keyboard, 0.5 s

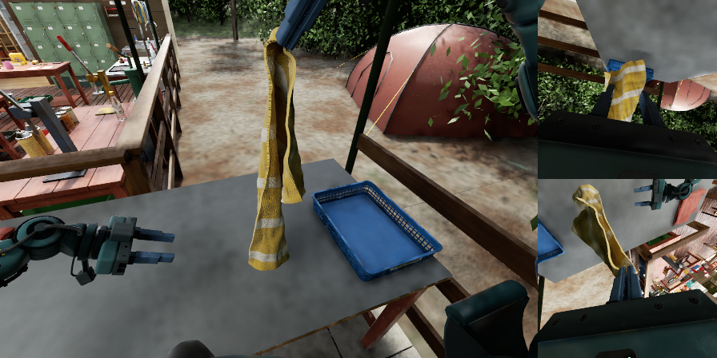R 26 29 344, -48 82 30, -86 -37 -36, 3. L -227 426 295, 82 52 27, -31 0 95, 44. Base. Head -18 38. Camera 1447, 0 62 79, 100 0 0

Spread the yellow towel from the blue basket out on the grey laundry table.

R> x3
